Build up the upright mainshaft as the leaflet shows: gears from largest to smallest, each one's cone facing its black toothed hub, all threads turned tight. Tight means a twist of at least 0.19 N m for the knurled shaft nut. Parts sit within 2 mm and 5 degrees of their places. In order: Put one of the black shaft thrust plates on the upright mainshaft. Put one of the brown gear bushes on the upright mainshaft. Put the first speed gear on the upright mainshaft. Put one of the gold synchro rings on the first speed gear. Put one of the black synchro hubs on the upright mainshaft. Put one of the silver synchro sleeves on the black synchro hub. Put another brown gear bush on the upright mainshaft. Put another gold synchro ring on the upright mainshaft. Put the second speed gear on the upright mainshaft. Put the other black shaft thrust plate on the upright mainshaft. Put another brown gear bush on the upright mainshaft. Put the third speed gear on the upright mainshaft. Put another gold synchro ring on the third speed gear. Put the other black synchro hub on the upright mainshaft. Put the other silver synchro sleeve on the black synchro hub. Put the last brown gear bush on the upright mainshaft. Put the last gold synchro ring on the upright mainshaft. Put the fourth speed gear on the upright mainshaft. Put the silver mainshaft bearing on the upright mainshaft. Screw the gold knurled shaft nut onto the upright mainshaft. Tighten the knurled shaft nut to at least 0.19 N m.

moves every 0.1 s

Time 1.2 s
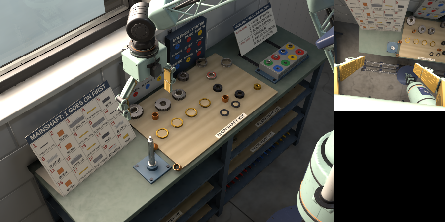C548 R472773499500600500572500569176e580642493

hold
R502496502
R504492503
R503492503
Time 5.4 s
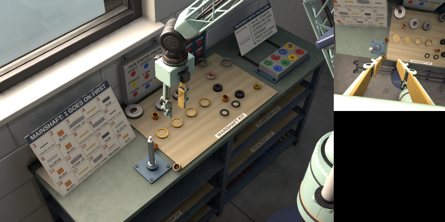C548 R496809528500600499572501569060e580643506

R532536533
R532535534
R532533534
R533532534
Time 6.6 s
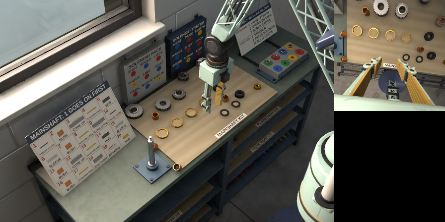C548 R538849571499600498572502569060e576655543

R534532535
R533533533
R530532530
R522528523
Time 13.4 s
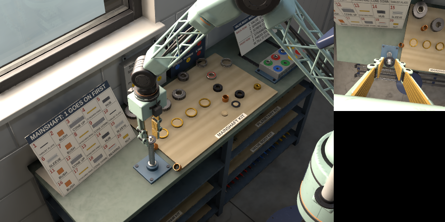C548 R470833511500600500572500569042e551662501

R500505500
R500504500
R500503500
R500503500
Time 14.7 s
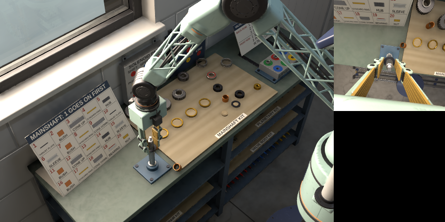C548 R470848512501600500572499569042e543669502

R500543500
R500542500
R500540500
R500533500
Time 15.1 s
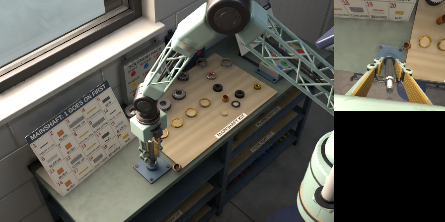C548 R470865512501600500572499569042e533680504

R500524500
R501515500
R500508500
R500503500
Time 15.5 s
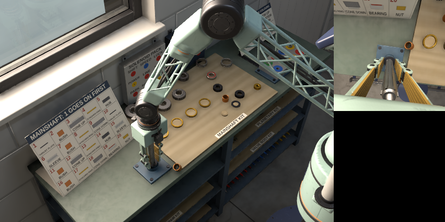C548 R470871512500600500572500569042e529684504

hold
hold
R500501500500500500513
hold
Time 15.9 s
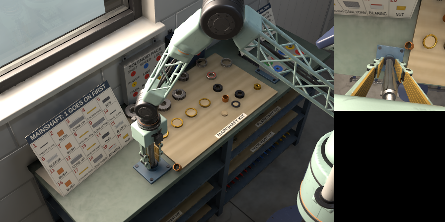C548 R470871512500600500572500569049e529685504

hold
hold
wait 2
R500490500
R500478500
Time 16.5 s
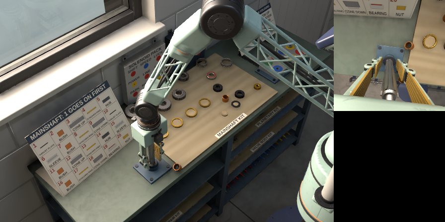C548 R470871512500600500572500569056e530684504

R500461500
R500451500
R500444500
R500442500
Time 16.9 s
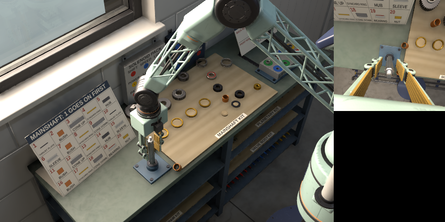C548 R470852512499600500572500569056e540672503

R500442500
R500444500
R500453503
R500465507500498499500
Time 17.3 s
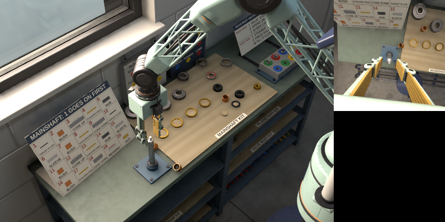C548 R471829512499600500572501569056e553660501

R499477510500491499500
R499485512500485499500
R499493515500481499500
R500498516500481499500
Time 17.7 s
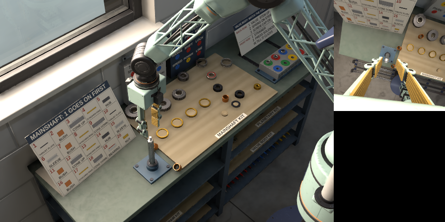C548 R470822517500600500558500581056e557658503

R500502516500481500500
R499506516500481500491
R500508515501480500500
R499510513501481500500
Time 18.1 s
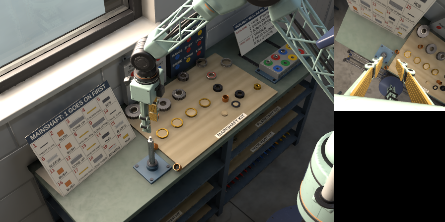C548 R470824523500600500534500594048e555659507

R500511512501481500500
R500512512500481500500
R500513511500481500500
R500513510500481501500
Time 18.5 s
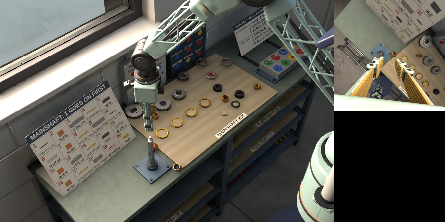C548 R470829528501600500507500600047e553662510

R500514509501481501500
R500515509501481500500
R500515508501481500500
R500515508500481500500
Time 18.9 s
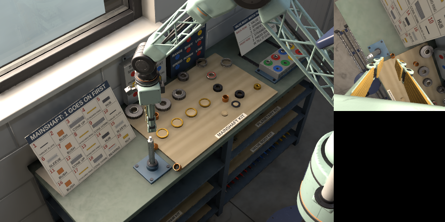C548 R470835532500600500479500598047e549665513

R500514507500481501500
R499516506500481501500
R500516505500481500500
R500517505501482500500
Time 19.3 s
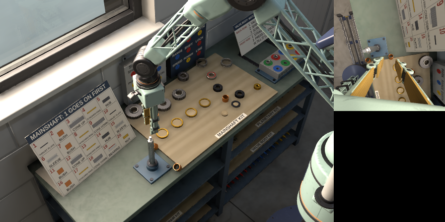C548 R470841534500600500453500588047e546669515

R500521505501488500500
R500529504500494500500
R500540504
R500547503500500501500
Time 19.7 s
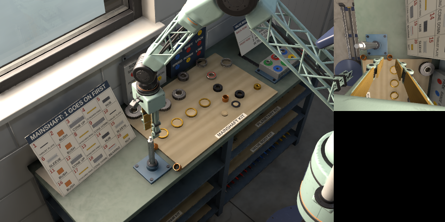C548 R470853536501600500443501582047e540675518

R501542501
R501531501
R500517500
R500511500
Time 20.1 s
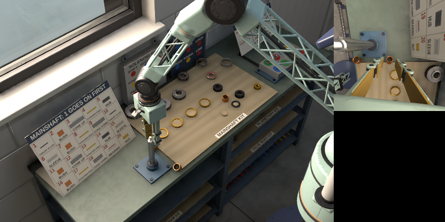C548 R470867536500600500443500582047e533684520

hold
hold
hold
R499509501500501500500
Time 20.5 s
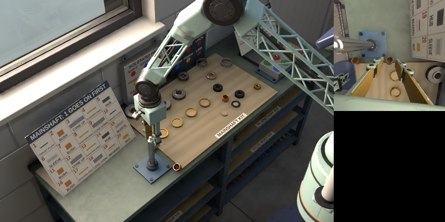C548 R470868536500600500443500582047e533684520

R499517501
R500519501
R501512500
R500505500
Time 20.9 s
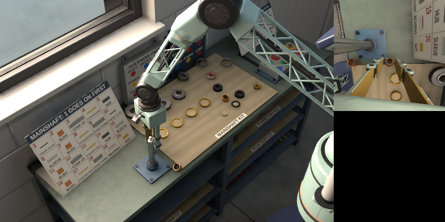C548 R470874537500600500444500583047e529688521

R500503500
hold
R500500500500500500476
hold
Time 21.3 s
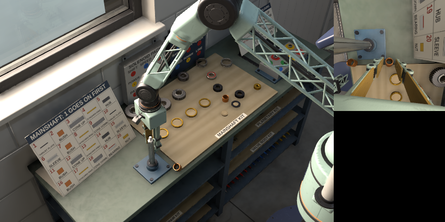C548 R470874537500600500444500583047e529689521

hold
hold
hold
hold
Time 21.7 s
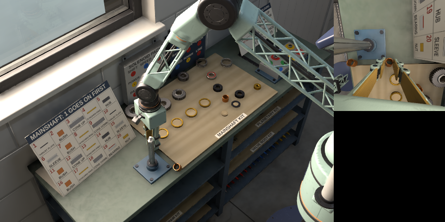C548 R470874537500600500444500583030e529689521

hold
hold
R500489500500500500490
R500478500
R500468498498498500500
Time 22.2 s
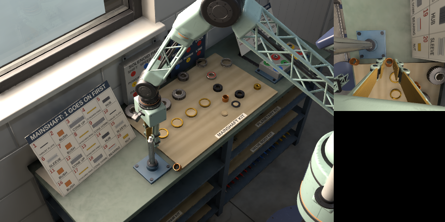C548 R470869537499600500443500582029e531686521

R500467497496494500500
R500469495492489499500
R500470494488486500500
R500472494486485500500
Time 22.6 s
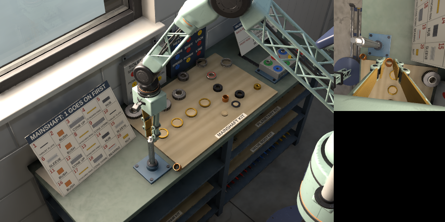C548 R470856534500599489431508572029e538679522

R500472493486484501500
R500472493486484502500
R499473492486485503500
R499472493486485504500
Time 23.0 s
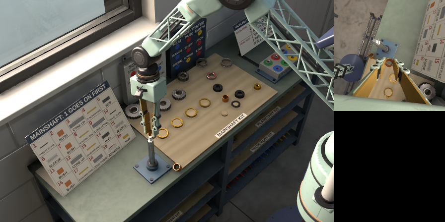C548 R470844531502596472417517553029e542676528

R500472493486485504500
R500472493486485505500
R500472493485485505500
R499472493485486506500
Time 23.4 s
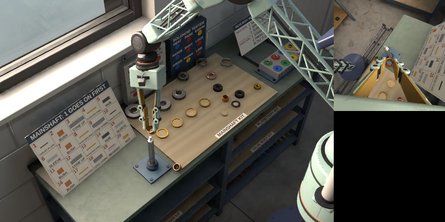C548 R470833529503590456407518531029e546674533

R500472493485486507500
R500473491486486508500
R500475488486487508500
R500483482486487508500
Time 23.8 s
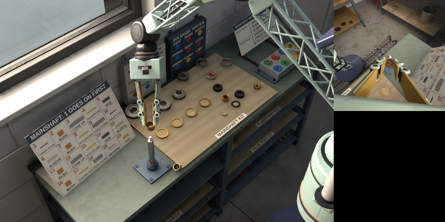C548 R470822524503581442401511510029e548674537

R500492478486488508500
R499502480487490507500
R500507486490492506500
R500509491493495504500
